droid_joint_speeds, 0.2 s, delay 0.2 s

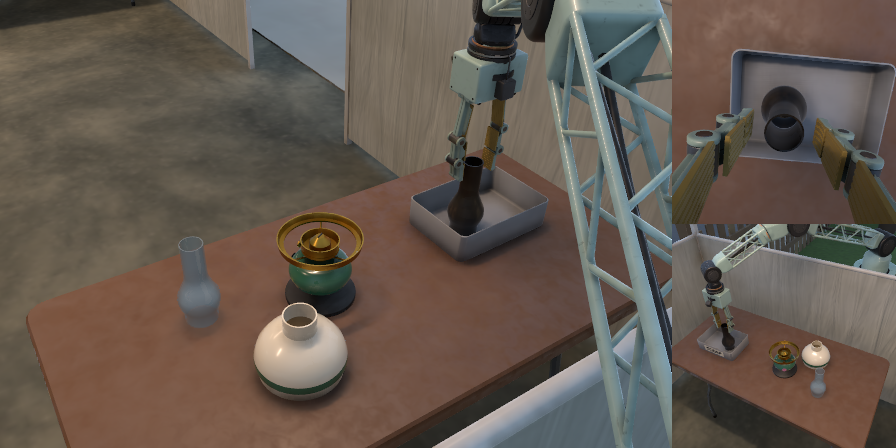R joints 34 65 49 0 65 -34, 906 -592 916, 0 0 -100, 0 -100 0, 74. Torso joints 151. Camera 69 253 1611, 68 -42 -60, -52 -86 1

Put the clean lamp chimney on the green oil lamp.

[-0.08, -0.18, 0.21, 0.00, -0.03, 0.08, 0.58, 0.000]
